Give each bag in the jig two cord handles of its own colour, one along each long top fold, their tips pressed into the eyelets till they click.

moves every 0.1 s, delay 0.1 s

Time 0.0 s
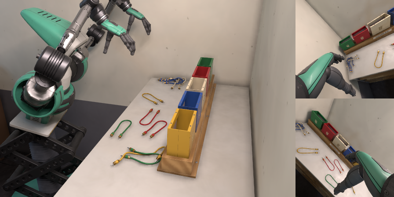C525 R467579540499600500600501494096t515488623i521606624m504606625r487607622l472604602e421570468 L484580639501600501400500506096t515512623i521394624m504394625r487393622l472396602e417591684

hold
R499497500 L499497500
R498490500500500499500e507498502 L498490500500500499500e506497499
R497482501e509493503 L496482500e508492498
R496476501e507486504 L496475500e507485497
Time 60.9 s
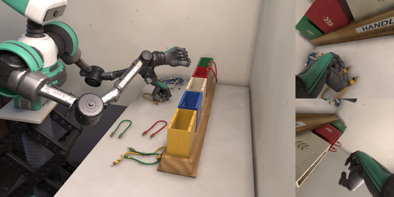C525 R547595546598512482519499598011t518529606i518565608m506544574r490540566l478539559e447612469 L515661586494600497408493462005t517468607i518438608m507457574r490460566l479461560e423636618

Lt500498499i501505500
hold
Lt500502499i500501500
Lt500499499i500502499m500500499r500500499l500500499
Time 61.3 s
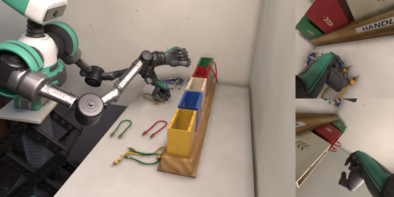C525 R547595546598512482519499598011t518529606i518565608m506544574r490540566l478539559e447612469 L515661586494600497408493462002t518466607i519442608m507457574r490460566l479461560e423636618

Lt501496498i501504498m500500497r500500497l501500497
Lt501495498i501504498
Lm500500497r500500497l501500497
Lt500494498i500505498m500500497r500500497l501500497
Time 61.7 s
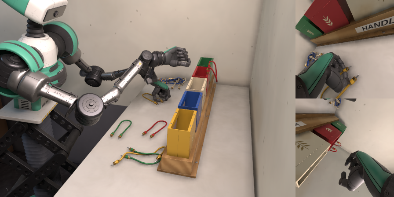C525 R547595546598512482519499598011t518529606i518565608m506544574r490540566l478539559e447612469 L515661586494600497408493462001t518466606i519443607m507457571r490460563l479461557e423636618

Lt500495498m500500497
Lm500500497r500500497l500500498
Lt501495498m500500497r500499497l500500498
Lt501491496i502509496m500500497l500499498
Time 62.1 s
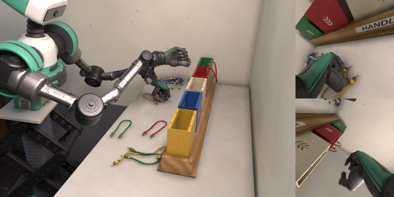C525 R547595546598512482519499598011t518529606i518565608m506544574r490540566l478539559e447612469 L515661586494600497408493462000t518465606i519443607m507457567r490461560l479461554e423636618

Lt501487494i502512494
Lt501487493m500499498r500499499l500499499
Lt502487493i501513492m500499498l500499499
Li497512493r499499499
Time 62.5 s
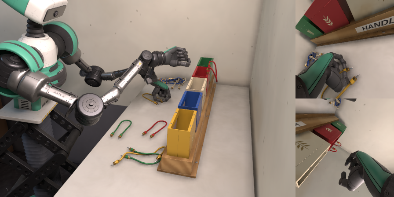C525 R547595546598512482519499598011t518529606i518565608m506544574r490540566l478539559e447612469 L515661586494600497408493462000t516464605i524445607m507456564r490459558l479460553e423636618

Lm500499499r499499499l500499499
hold
hold
Lr500499499l500499499
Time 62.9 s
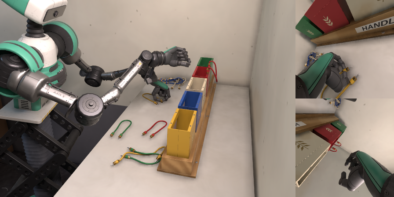C525 R547595546598512482519499598011t518529606i518565608m506544574r490540566l478539559e447612469 L515661586494600497408493462000t517464605i520444608m507455563r490458556l478458551e423636618

hold
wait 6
L500499500t504487494i502513492r500499500
L500495500
L500489500500501499500
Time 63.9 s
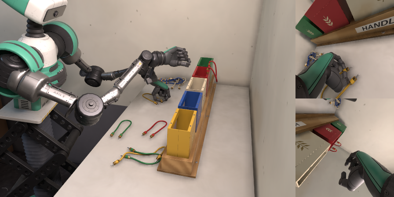C525 R547595546598512482519499598011t518529606i518565608m506544574r490540566l478539559e447612469 L515661586493600497408493462000t518464606i519444608m507455563r490457556l478458551e423636618

L500482499501502498500
L500478497502505496500
L499476494504509494500
L498475493505512492500
